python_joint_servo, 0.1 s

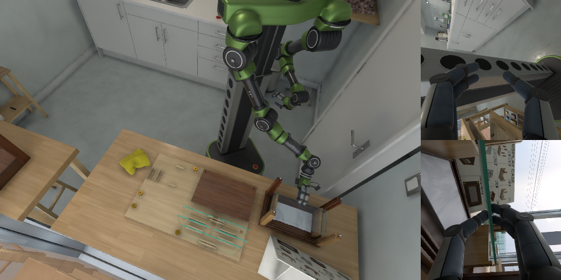R joints -38 29 43 -54 -70 97, 669 -37 941, 76 -65 1, -1 1 100, 0, tips 0 -10 144, 12 6 146, -12 6 145. L joints -8 -52 136 0 -106 -150, -12 189 952, -84 -21 -50, 42 33 -84, 41, tips 0 30 146, 12 -29 146, -12 -29 147. Torso joints 716. Base. Camera 815 -663 2038, -50 24 -83, 34 94 6
right.servo_j([-0.666, 0.512, 0.750, -0.934, -1.224, 1.692])
right.gripper.move(0.000)
right.move_thumb(0.000, -0.010, 0.144)
right.move_index(0.012, 0.006, 0.146)
right.move_middle(-0.012, 0.006, 0.145)
left.servo_j([-0.147, -0.903, 2.372, 0.003, -1.852, -2.610])
left.gripper.move(0.041)
left.move_thumb(0.000, 0.030, 0.146)
left.move_index(0.012, -0.029, 0.146)
left.move_middle(-0.012, -0.029, 0.147)
torso.move(0.716)
base.move(0.000, 0.000, 0.000)

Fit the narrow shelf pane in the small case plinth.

right.servo_j([-0.667, 0.534, 0.683, -0.947, -1.198, 1.731])
right.move_thumb(0.000, 0.011, 0.134)
right.move_index(0.012, -0.019, 0.131)
right.move_middle(-0.012, -0.016, 0.132)
left.servo_j([-0.149, -0.904, 2.373, 0.003, -1.852, -2.608])
left.move_middle(-0.012, -0.028, 0.146)
